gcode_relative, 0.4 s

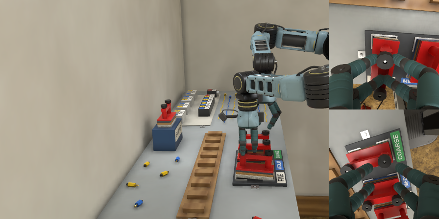R 357 37 132, 0 0 -100, -96 28 0, 34, tips 18 -25 131, 19 25 131, -19 24 131, -19 -25 131. L 410 237 103, 0 0 -100, 6 -100 0, 18, tips 19 18 130, 19 -16 130, -19 -5 126, -19 5 125. Base. Camera 387 1659 596, 19 -95 -24, -98 -18 -6

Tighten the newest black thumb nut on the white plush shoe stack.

T2 G91 G1 X0.6 Y8.3 Z-0.5 A0.1 B0.1 C-25.5 S0.0
